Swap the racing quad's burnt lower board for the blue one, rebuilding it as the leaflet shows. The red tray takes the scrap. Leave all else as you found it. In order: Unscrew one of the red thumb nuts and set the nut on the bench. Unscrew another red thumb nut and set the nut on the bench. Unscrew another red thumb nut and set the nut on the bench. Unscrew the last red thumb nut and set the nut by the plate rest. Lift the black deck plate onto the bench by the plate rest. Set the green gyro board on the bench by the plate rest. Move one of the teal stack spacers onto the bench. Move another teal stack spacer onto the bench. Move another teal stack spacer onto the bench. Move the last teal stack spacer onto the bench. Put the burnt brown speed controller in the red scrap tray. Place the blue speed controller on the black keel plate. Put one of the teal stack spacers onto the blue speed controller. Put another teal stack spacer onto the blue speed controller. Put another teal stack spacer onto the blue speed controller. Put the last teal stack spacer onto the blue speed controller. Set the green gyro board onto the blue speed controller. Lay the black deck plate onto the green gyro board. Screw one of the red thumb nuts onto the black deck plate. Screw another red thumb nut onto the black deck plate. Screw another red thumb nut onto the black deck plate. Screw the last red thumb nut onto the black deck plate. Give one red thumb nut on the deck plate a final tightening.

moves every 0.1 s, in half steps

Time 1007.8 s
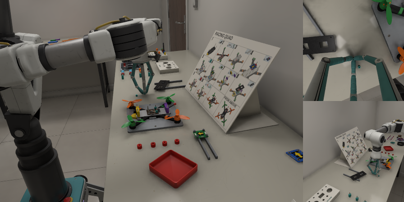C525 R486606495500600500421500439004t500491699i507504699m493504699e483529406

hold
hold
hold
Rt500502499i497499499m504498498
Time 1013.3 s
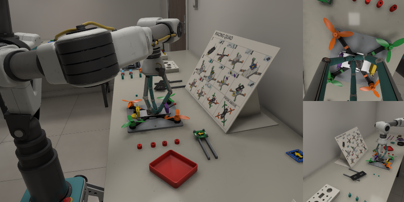C525 R500600438500600500402500517006t500491700i509505700m492504700e470526355

Rt500502499i498499499m503499499
Rt500506498i493496497m507496497
Rt500507497i492495496m508495496
hold
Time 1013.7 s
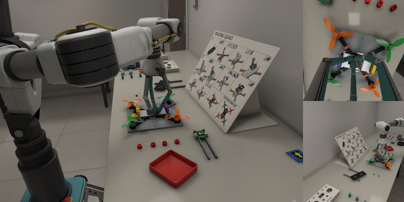C525 R500601438500600500402500517004t500492699i508505699m493504700e470526355

Rt500506498
Ri493496497
hold
hold
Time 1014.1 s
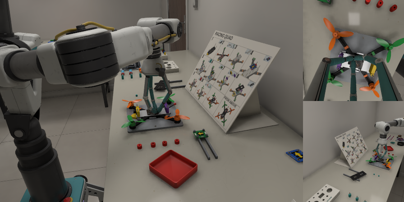C525 R500601438500600500402500517004t500492699i508505699m493504700e470526355

R498486502
R498472502
R498458502
R497452503
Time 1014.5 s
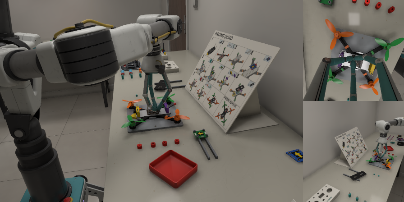C525 R500597438500600500402500517004t500492699i508505699m493504700e470525355

R489444520
R478444542
R464460570
R453482592e528480570
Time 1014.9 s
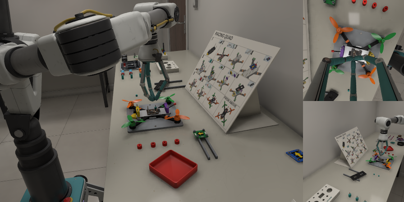C525 R497589443500600500402500517004t500492699i508505699m493504700e471520359

R446500607i494495498m508496497
R443510610
R443512612
R443512610
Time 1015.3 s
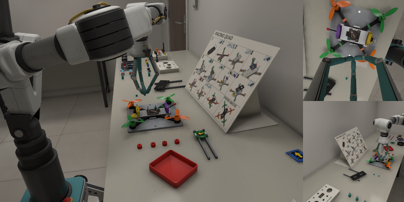C525 R488590462500600499402501517004t500493699i508505699m493504700e477518374

R443514610
R446522605
R455542586
R468562563
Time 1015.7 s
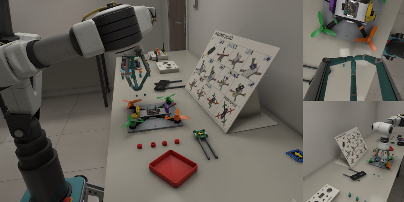C525 R480594479500600499402500517004t500493699i508505699m493504700e480519391

R482568535
R493560515e506530510
R497544503e504520501
R496530499
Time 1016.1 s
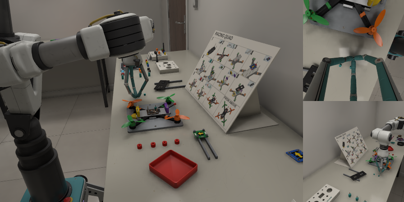C525 R478605484500600499402500517004t500493699i508505699m493504700e482524396

hold
hold
hold
hold
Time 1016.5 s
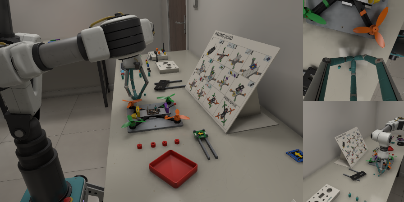C525 R477607483500600500402500517004t500493699i508505699m493504700e482525395

Rt500503499i496498498m504498498
Rt500499500i500500501m500500501
Ri501500500m499500500
Rt500498500i502501500m499501500
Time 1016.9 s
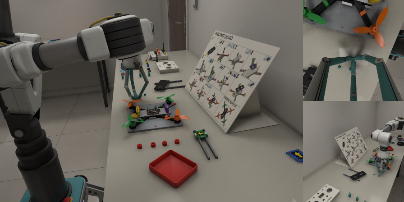C525 R477607483500600500402500517007t500491699i510505700m492505700e482525395

Rt500498500m498501500
Rt500497500i503501500m498502500
Rt500495500i503502500m496502500
Rm496502500
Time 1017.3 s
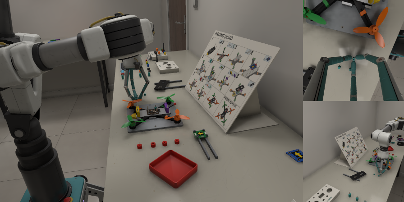C525 R477607483500600500402500517015t500486699i513507700m489507700e482525395

hold
hold
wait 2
R498474502500496500500
R500450500500492500500
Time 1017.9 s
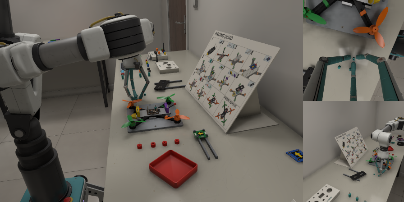C525 R477606483500600500401500517017t500485699i513508700m487507700e482524395

R506424489500482500500
R517418471500474500500
R531430443500468500500
R544452420500464500500
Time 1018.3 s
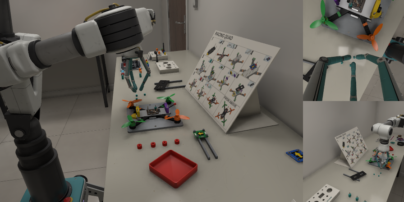C525 R480593479500600500400500504018t500485699i513508700m487507700e480519390

R552472405498464500500
R554480401498464500500
R554482401498464500500
R554484401500464500500
